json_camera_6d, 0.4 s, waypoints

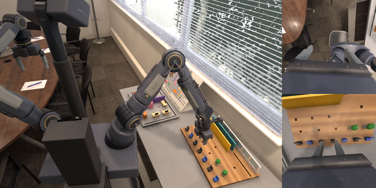R 355 262 1014, 19 74 64, 24 60 -76, 36. L -550 -139 913, 2 79 62, 100 -6 5, 110. Base. Camera 958, -2 -79 -62
{"right": {"position": [0.355, 0.262, 1.014], "rotation": [0.952, -0.299, 0.066, 0.241, 0.599, -0.764], "gripper": 0.036}, "left": {"position": [-0.550, -0.139, 0.913], "rotation": [-0.077, -0.613, 0.786, 0.997, -0.062, 0.049], "gripper": 0.110}, "base": [0.000, 0.000, 0.000]}

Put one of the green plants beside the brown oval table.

{"right": {"position": [0.427, 0.335, 0.946], "rotation": [0.950, -0.311, 0.030, 0.221, 0.600, -0.769], "gripper": 0.036}, "left": {"position": [-0.549, -0.139, 0.912], "rotation": [-0.077, -0.614, 0.786, 0.997, -0.061, 0.050], "gripper": 0.110}, "base": [0.000, 0.000, 0.000]}
